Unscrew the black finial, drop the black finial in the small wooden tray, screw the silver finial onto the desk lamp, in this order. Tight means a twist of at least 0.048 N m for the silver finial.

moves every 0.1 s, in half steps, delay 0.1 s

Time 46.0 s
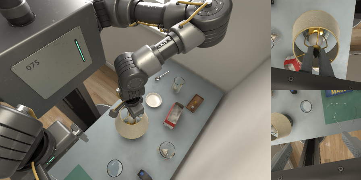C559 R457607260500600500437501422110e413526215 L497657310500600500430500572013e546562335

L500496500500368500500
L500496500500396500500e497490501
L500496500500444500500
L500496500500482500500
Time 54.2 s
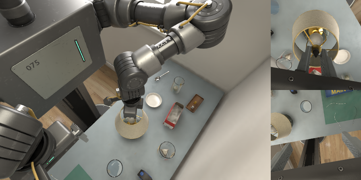C559 R457607260500600500437501422110e413526215 L497656310500600500530500595021e546562334

L499500502500630500500e500500500
L499500502500630500500
L500500500500632500500
L500500500499628502500e501502503
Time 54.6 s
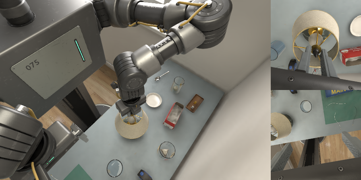C559 R457607260500600500437501422110e413526215 L497656310501600500593499536021e546562334

L500500500499630502500
L500500500500630500500
L500502500500630500500
L500502500500632500500e500500500
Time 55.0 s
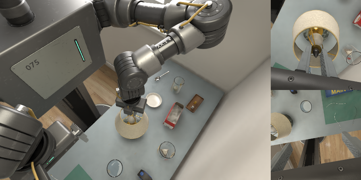C559 R457607260500600500437501422110e413526215 L497656310500600500580500440021e546563334

L500500500500630500500
L500498500500630500500
L499500502500630500500
L500500500500620500494e502502501
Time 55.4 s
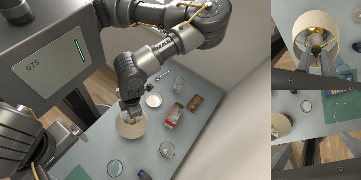C559 R457607260500600500437501422110e413526215 L497656310500600500514500401021e547564335

L500500500500578500500
L500500500500534500500
L500500500500506500494
hold
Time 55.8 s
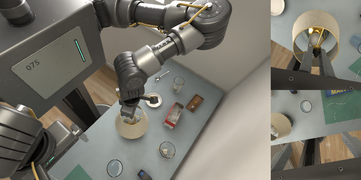C559 R457607260500600500437501422110e413526215 L497657310500600500467500405013e547564335

L500500500500500500496
hold
L500500500500500500496
L500500500500490500504
L500500500500450500500
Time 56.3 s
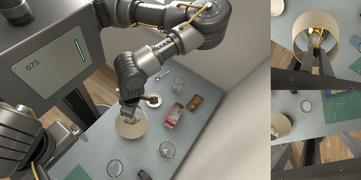C559 R457607260500600500437501422110e413526215 L497657310500600500469500405013e547564335

L500500500500404500500
L500500500500378500500e498494499
L502500501500370500500
L502500501500372500500
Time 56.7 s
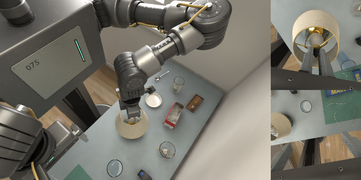C559 R457607260500600500437501422110e413526215 L497657310500600500552500414013e546563335

L502498501500370500500
L502498501500368500500e496490500
L501498503500370500500
L499498502501370498500
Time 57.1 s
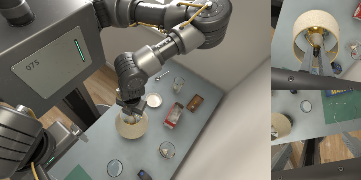C559 R457607260500600500437501422110e413526215 L497657310500600500597500477013e546562335

L499498502501370498500
L499498502500372500500
L499498502500370500500e499492502
L499498502500370500500
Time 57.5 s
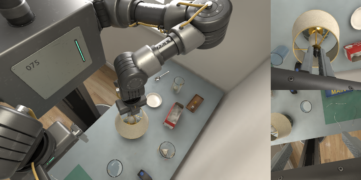C559 R457607260500600500437501422110e413526215 L497657310500600500572500570013e546562335

L499498502500370500500
L499498502500370500500
L499498502500370500500
L499498502500370500500e498492499
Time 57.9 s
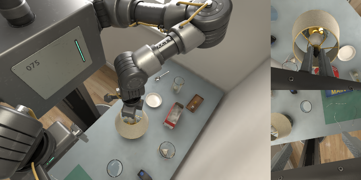C559 R457607260500600500437501422110e413526215 L497656310500600500502500600013e546562335

L499498502500368500500
L499498502500370500500
L500498500500370500500
L500496500500372500500e499494502
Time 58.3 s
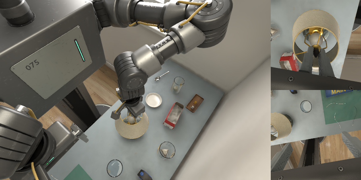C559 R457607260500600500437501422110e413526215 L497656310500600500423500563013e546561335

L500496500500378500500
L500496500500422500500
L500496500500464500500
hold
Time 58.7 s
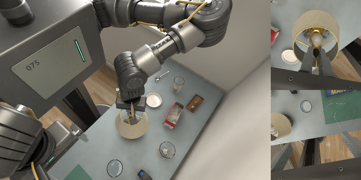C559 R457607260500600500437501422110e413526215 L497656310500600500400500510013e546561335

hold
hold
L500498500500500500514
L500498500500500500508
hold
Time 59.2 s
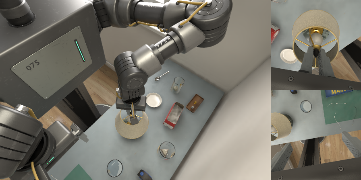C559 R457607260500600500437501422110e413526215 L497656310500600500400500510021e546561335

L500498500
L499500502500528500500
L499500502500576500500e500496500
L500500500500612500500
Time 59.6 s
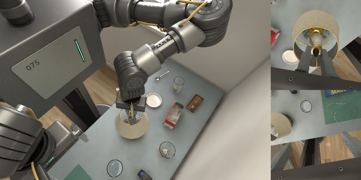C559 R457607260500600500437501422110e413526215 L497656310500600500409500541021e546561335

L500500500500628500500
L498500499500630500500
L500500500500630500500e500500500
L500500500500630500500
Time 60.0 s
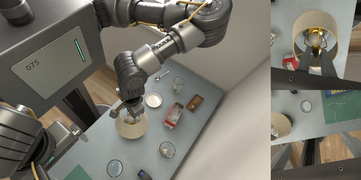C559 R457607260500600500437501422110e413526215 L497656310500600500465500593021e546561335

L500500500500628500500
L499500502500632500500e500498500
L502500501500630500500
L500500500500630500500
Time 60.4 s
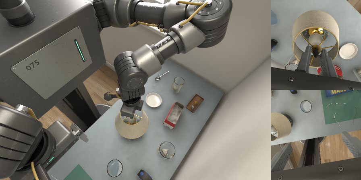C559 R457607260500600500437501422110e413526215 L497656310500600500560500580021e546561335

L500500500500630500500
L500500500500630500500
L500500500500630500500e500496500
L500500500500632500500
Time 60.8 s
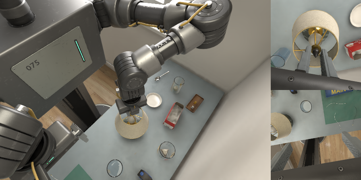C559 R457607260500600500437501422110e413526215 L497656310500600500600500503021e546562335

L499500502500630500500
L499500502500630500500
L500500500499630502500e501500503
L500500500499630502500
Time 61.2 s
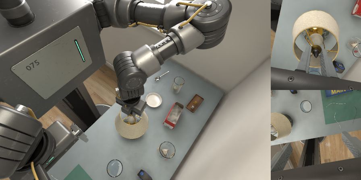C559 R457607260500600500437501422110e413526215 L497656310500600500572500431021e546563335

L500500500500630500500
L500500500500630500500
L498500499500630500500
L500500500500602500494e500500500
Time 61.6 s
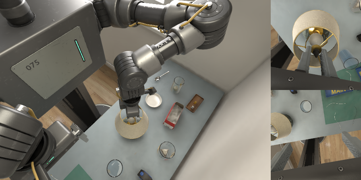C559 R457607260500600500437501422110e413526215 L497656310500600500481500402021e547564335

L500500500500554500500
hold
L500500500500502500494
hold
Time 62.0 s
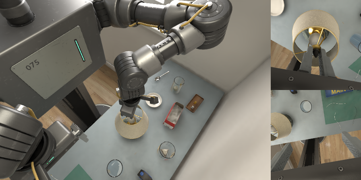C559 R457607260500600500437501422110e413526215 L497656310500600500467500405013e547563335

hold
L500500500500472500496
L500500500500426500496
L500500500500386500504
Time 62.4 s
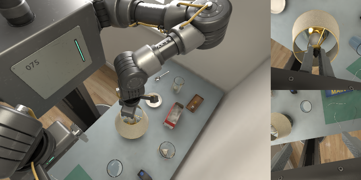C559 R457607260500600500437501422110e413526215 L497656310500600500499500400013e547563335

L500500500500372500500e498494499
L500498500500370500500
L500498500500370500500
L500498500500370500500
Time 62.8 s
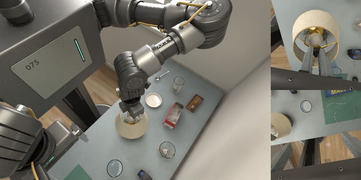C559 R457607260500600500437501422110e413526215 L497656310500600500577500436013e546563335

L500498500500368500500e498496499
L499498502500370500500
L499498502500372500500
L499498502500370500500e497492501
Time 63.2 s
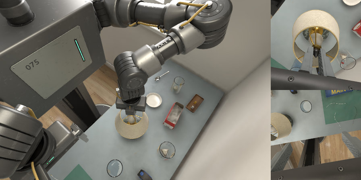C559 R457607260500600500437501422110e413526215 L497656310500600500598500521013e546563335

L499498502500372500500
L499498502500372500500
L499498502500370500500
L499498502500368500500e498494499
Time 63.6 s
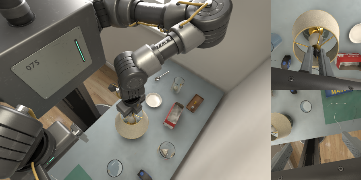C559 R457607260500600500437501422110e413526215 L497656310500600500545500589013e546562335

L499498502500368500500
L499498502502368501500
L499498502502370501500
L500498500500372500500e497492501
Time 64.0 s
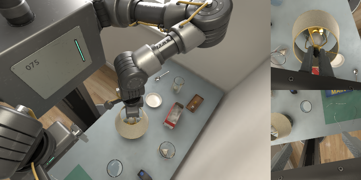C559 R457607260500600500437501422110e413526215 L497656310500600500457500590013e546562335

L500498500500370500500
L500496500500372500500
L498498499500368500500
L500500500500396500500
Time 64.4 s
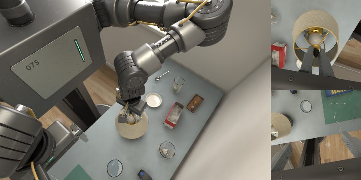C559 R457607260500600500437501422110e413526215 L497656310500600500406500534013e546561335

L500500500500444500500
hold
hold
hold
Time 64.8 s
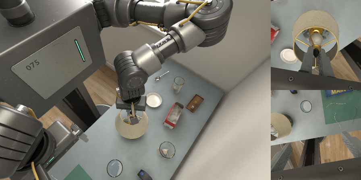C559 R457607260500600500437501422110e413526215 L497656310500600500400500510013e546561335

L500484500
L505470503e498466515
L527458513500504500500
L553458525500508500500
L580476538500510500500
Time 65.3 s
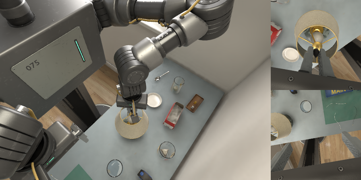C559 R457607259501600500437501422110e413526215 L502649312500600500401500513014e548554343

L596502545500512500500
L605524545502514501500
L604534544500516500500
L600540542501516498500e534534590
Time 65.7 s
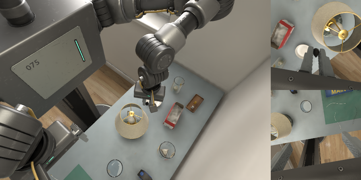C559 R457607260500600500437501422110e413526215 L522652321499600500402499522013e558559363

L597540543499516497500
L597542543501516498500
L599546544500516500500
L599546544500516500500
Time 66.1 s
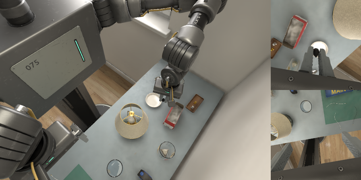C559 R457607260501600500437501422110e413526215 L541660329499600500405499533013e563567380

L599546544499516497500
L597544540499516497500e504524555
L597542540499514497500e501520547
L597542540498514499500e500522537
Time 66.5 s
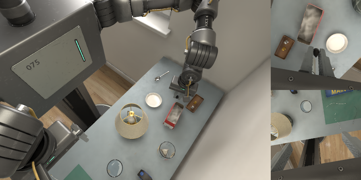C559 R457607260500600500437501422110e413526215 L561669338499600500409499542013e564573392

L597544543500516500500
L598546541500516500500
L600546542499516497500
L597544540499516497500
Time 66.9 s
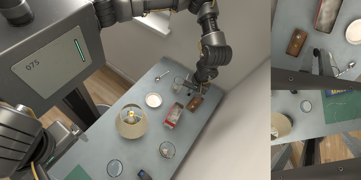C559 R457607260500600500437501422110e413526215 L581679347499600500415499552013e564578396

L595544539499516497500
L590552536501516498500e504546481
L581562532501516498500
L557570521498516499500
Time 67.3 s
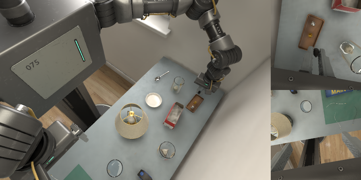C559 R457607260501600500437501422110e413526215 L599689355499600501421499561013e565587393

L534568510498516499500e498556476
L512554502499512497500
L502536497499510497500
L498518495
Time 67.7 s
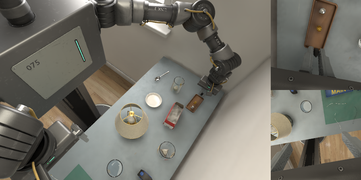C559 R457607260500600500437501422110e413526215 L603700356500600500426500568013e564595390

L499506497500502500500
L500500500
hold
hold
